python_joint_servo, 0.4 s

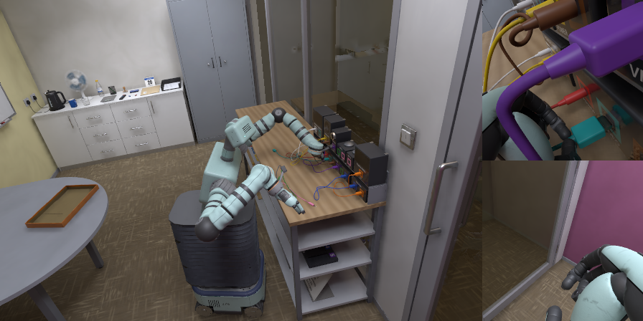R joints 151 122 -96 131 -140 112 -110, 472 -404 242, 46 24 -85, 47 -88 0, 13, tips 14 21 90, 14 57 91, 5 37 62. L joints 134 55 -130 93 -125 100 -36, 636 314 32, 42 14 -90, 31 -95 0, 0, tips 15 -29 91, 16 -42 93, 6 -38 53. Torso joints 97. Base. Camera 451 -1340 1013, -17 86 -49, 98 11 -13
right.servo_j([2.630, 2.129, -1.672, 2.289, -2.444, 1.953, -1.915])
right.gripper.move(0.013)
right.move_thumb(0.014, 0.021, 0.090)
right.move_index(0.014, 0.057, 0.091)
right.move_middle(0.005, 0.037, 0.062)
left.servo_j([2.341, 0.965, -2.264, 1.625, -2.186, 1.752, -0.636])
left.gripper.move(0.000)
left.move_thumb(0.015, -0.029, 0.091)
left.move_index(0.016, -0.042, 0.093)
left.move_middle(0.006, -0.038, 0.053)
torso.move(0.097)
base.move(0.000, 0.000, 0.000)

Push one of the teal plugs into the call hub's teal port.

right.servo_j([2.629, 2.126, -1.676, 2.287, -2.444, 1.949, -1.912])
right.move_thumb(0.014, 0.022, 0.090)
right.move_index(0.014, 0.058, 0.091)
left.servo_j([2.328, 0.952, -2.264, 1.590, -2.182, 1.745, -0.652])
left.move_thumb(0.018, -0.053, 0.074)
left.move_index(0.022, -0.020, 0.070)
